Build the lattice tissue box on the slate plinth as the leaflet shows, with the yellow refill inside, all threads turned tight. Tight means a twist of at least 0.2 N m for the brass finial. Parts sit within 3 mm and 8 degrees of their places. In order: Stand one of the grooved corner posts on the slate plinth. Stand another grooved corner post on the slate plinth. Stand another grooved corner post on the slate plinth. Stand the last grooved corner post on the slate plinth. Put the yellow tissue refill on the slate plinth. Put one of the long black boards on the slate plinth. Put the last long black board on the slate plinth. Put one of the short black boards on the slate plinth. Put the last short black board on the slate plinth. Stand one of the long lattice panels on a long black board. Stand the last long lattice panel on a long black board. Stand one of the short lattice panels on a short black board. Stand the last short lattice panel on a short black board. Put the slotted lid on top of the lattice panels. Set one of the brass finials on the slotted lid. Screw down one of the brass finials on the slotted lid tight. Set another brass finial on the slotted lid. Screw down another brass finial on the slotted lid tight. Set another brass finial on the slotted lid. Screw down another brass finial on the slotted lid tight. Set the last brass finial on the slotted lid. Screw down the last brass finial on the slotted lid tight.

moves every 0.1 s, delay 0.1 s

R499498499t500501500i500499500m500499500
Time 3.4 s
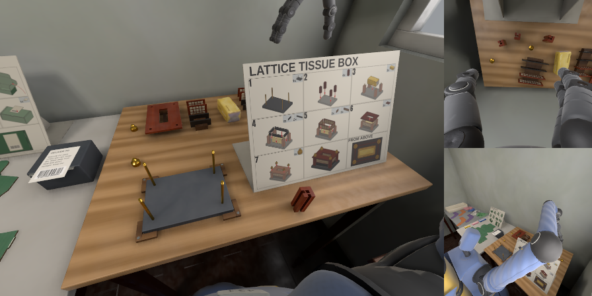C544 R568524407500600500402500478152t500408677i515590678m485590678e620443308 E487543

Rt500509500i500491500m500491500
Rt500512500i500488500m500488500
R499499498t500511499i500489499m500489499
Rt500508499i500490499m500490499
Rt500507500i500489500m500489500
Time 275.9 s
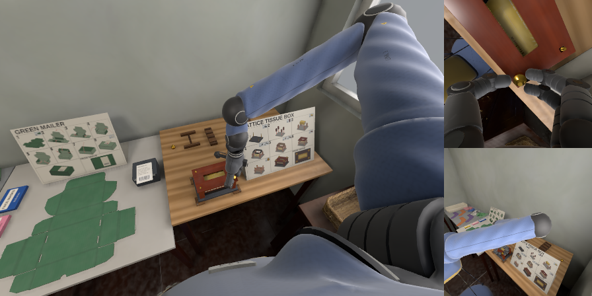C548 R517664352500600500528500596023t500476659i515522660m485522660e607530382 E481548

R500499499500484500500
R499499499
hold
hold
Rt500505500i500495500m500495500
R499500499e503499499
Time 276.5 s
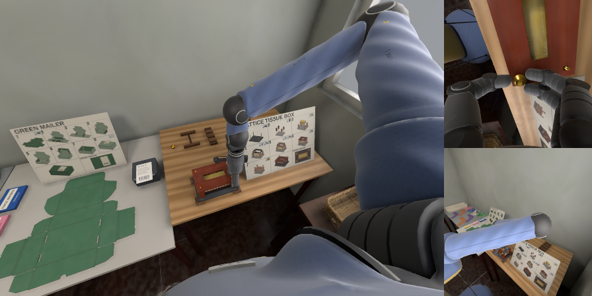C548 R517664352500600500496500600023t500476659i515522660m485522660e607530382 E481548

R499501499t500505500i500495500m500495500
Rt500499500i500500499m500499500
Rt500501499i500498499m500499499
R500500499500503500500t500503497i500496498m500497498
R499499498500520500500t500506497i500495498m500495498
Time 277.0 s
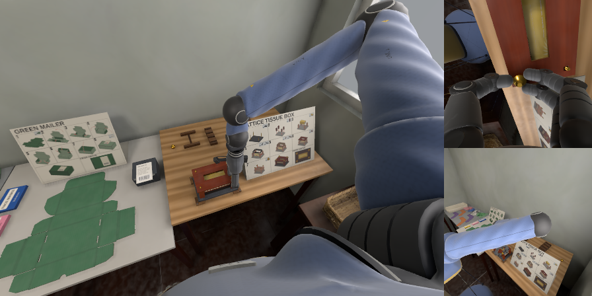C548 R517664352500600500496500600016t500479659i515519660m485518660e607529382 E481548

R498499498500537500500t500505497e504503499
R498499499500544500500t500506497i500495498m500495498
R498498499500546500500
R498499499500546500500t500505498i500495498e504503499
R499499499500546500500
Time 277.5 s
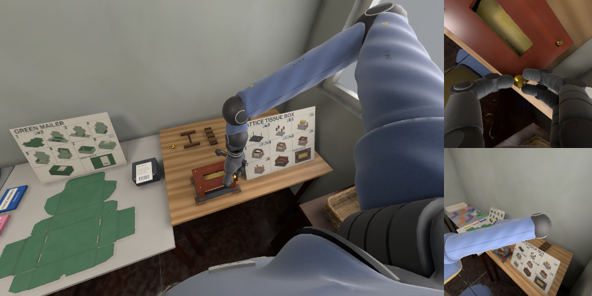C548 R516664352500600500558500582014t500481658i515517660m485517659e608531382 E481548

R499498499500546500500
R499499499500546499500e503502500
R499499499501546499500
R498499499501546500500
R499499499500546500500e507503498
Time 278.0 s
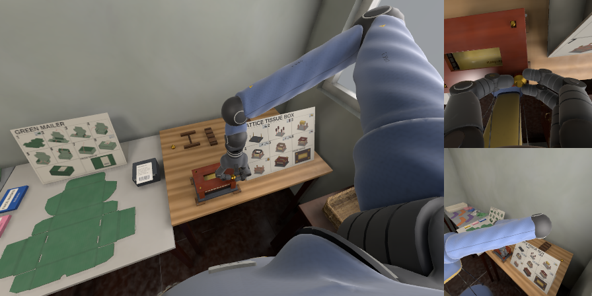C548 R516665352500600500600500507013t500481658i515517660m485517659e607532383 E481548

R500498500500546500500
R499499499500546500500
R499499499500546500500e505504498
R500498500500546499500
R500498499501546499500
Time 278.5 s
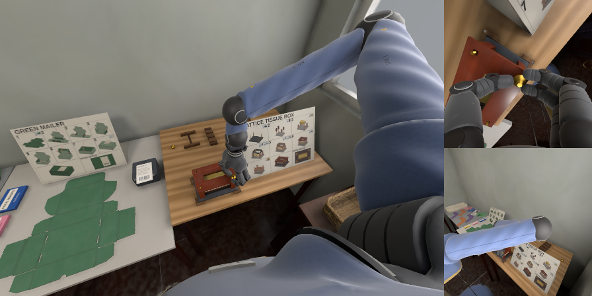C548 R516665353500600500568500427013t500481658i515517660m485517659e609534382 E481548

R500499499501546500500e505503498
R500499499500546500500
R500498499500546500500
R500498499500546500500e505502498
R500499499500546499500
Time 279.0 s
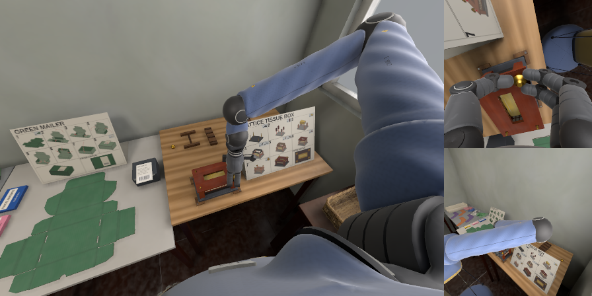C548 R517665353500600500486500401013t500481658i515517660m485517659e610535382 E481548

R500499498500546499500
R500498498500546500500e507504497
R500498498500546500500
R500498498500546500500e504502498
R500499498500546500500
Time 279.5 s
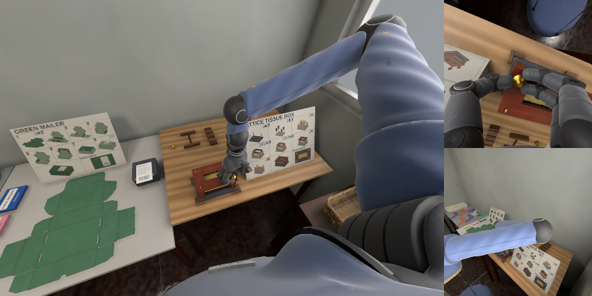C548 R517664353500600500414500449013t500481658i515517660m485517659e611536382 E481548

R499499498500546500500
R499498498500546500500e503502498
R499498498500546500500
R499498498500546500500
R499498498500545500500e504503498
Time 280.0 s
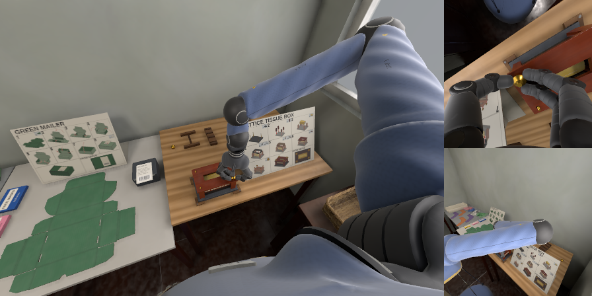C548 R517665352500600500406500535013t500481658i515517660m485516659e611538382 E481548

R499498498500546500500
R499498498500536500500
R499498498500516500500
hold
R499498499500500500500
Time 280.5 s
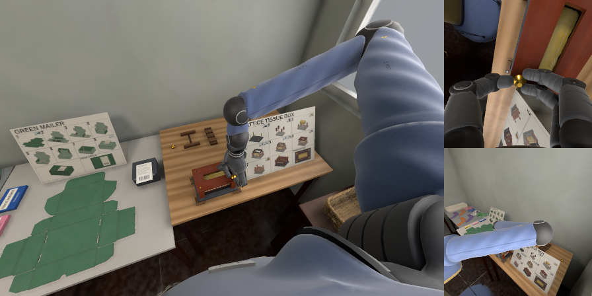C548 R517664352500600500449500586013t500481658i515517660m485517659e611539382 E481548

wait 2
Rt500504499i500496498m500497499
Rt500501499i500499499m500499499
Rt500499500i500501500m500501500
Rt500498500i500502500m500502500
Rt500497500i500503500m500504500
Rt500497500i500503500
Ri500503500
